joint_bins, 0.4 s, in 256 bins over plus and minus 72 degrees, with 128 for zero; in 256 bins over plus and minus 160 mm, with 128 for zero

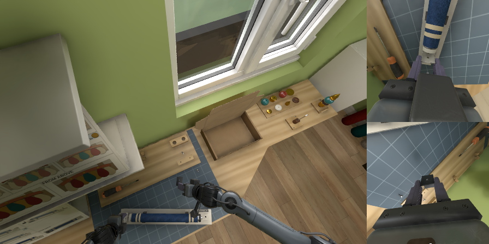R joints -8 32 -57 107 -18 -42 84, 208 -2 122, 17 50 -85, 1 86 50, 33. L joints -40 57 -47 113 13 -43 -31, 53 296 79, 14 0 -99, -99 0 -14, 33. Torso joints 720. Base. Head 0 69. Camera 216 0 987, 36 0 -93, 0 -100 0

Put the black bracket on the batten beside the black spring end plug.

93 132 132 141 181 128 137 63 128 128 128 128 128 128 128 63 128 128 128 128 128 128
